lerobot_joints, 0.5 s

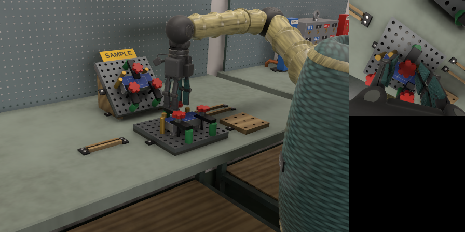R joints 142 73 51 134 -73 -89 -99, 498 -336 111, 0 0 -100, -43 -90 0, 53. Torso joints 487. Base. Camera 342 773 489, 14 -92 -36, -99 -16 3
{"j1.pos": 141.7, "j2.pos": 73.3, "j3.pos": 51.1, "j4.pos": 134.0, "j5.pos": -72.9, "j6.pos": -89.0, "j7.pos": -98.7, "grip.pos": 47, "t1.pos": 487.0, "forward.pos": 0.0, "left.pos": 0.0, "turn_left.pos": 0.0}

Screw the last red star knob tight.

{"j1.pos": 141.2, "j2.pos": 73.4, "j3.pos": 51.3, "j4.pos": 133.9, "j5.pos": -73.0, "j6.pos": -89.1, "j7.pos": -103.3, "grip.pos": 28, "t1.pos": 486.6, "forward.pos": 0.0, "left.pos": 0.0, "turn_left.pos": 0.0}
